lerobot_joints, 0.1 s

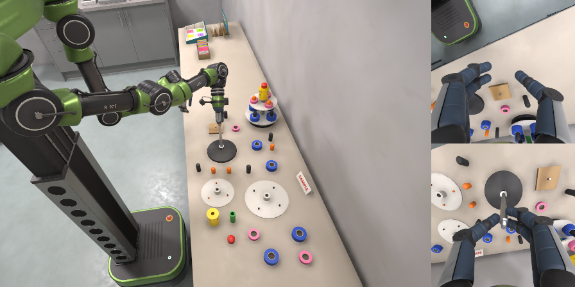R joints -43 55 29 -26 -115 -43, 561 160 220, 0 0 -100, 15 99 0, 7, tips 0 -13 144, 12 12 146, -12 10 145. L joints 23 -10 111 -25 -70 -140, 407 411 133, 0 0 -100, 47 88 0, 40, tips 0 29 145, 12 -28 146, -12 -28 146. Torso joints 809. Base. Camera 486 -746 1044, 3 68 -73, 99 -13 -7
{"right_j1.pos": -42.5, "right_j2.pos": 54.9, "right_j3.pos": 29.4, "right_j4.pos": -26.3, "right_j5.pos": -115.2, "right_j6.pos": -43.3, "right_grip.pos": 6, "right_thumb_x.pos": 0.0, "right_thumb_y.pos": -13.3, "right_thumb_z.pos": 144.3, "right_index_x.pos": 11.5, "right_index_y.pos": 12.4, "right_index_z.pos": 145.6, "right_middle_x.pos": -11.5, "right_middle_y.pos": 9.9, "right_middle_z.pos": 144.8, "left_j1.pos": 23.5, "left_j2.pos": -9.5, "left_j3.pos": 111.3, "left_j4.pos": -25.0, "left_j5.pos": -70.3, "left_j6.pos": -139.8, "left_grip.pos": 32, "left_thumb_x.pos": 0.0, "left_thumb_y.pos": 29.3, "left_thumb_z.pos": 145.3, "left_index_x.pos": 11.5, "left_index_y.pos": -27.8, "left_index_z.pos": 146.5, "left_middle_x.pos": -11.5, "left_middle_y.pos": -27.8, "left_middle_z.pos": 146.5, "t1.pos": 808.8, "forward.pos": 0.0, "left.pos": 0.0, "turn_left.pos": 0.0}

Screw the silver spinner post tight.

{"right_j1.pos": -43.9, "right_j2.pos": 48.3, "right_j3.pos": 42.2, "right_j4.pos": -34.8, "right_j5.pos": -111.7, "right_j6.pos": -62.0, "right_grip.pos": 5, "right_thumb_x.pos": 0.0, "right_thumb_y.pos": -11.3, "right_thumb_z.pos": 143.5, "right_index_x.pos": 11.5, "right_index_y.pos": 12.4, "right_index_z.pos": 145.5, "right_middle_x.pos": -11.5, "right_middle_y.pos": 9.4, "right_middle_z.pos": 144.7, "left_j1.pos": 23.5, "left_j2.pos": -9.6, "left_j3.pos": 111.3, "left_j4.pos": -25.0, "left_j5.pos": -70.3, "left_j6.pos": -139.8, "left_grip.pos": 32, "left_thumb_x.pos": 0.0, "left_thumb_y.pos": 29.6, "left_thumb_z.pos": 145.4, "left_index_x.pos": 11.5, "left_index_y.pos": -28.1, "left_index_z.pos": 146.6, "left_middle_x.pos": -11.5, "left_middle_y.pos": -28.1, "left_middle_z.pos": 146.6, "t1.pos": 808.7, "forward.pos": -0.2, "left.pos": 0.0, "turn_left.pos": 0.0}
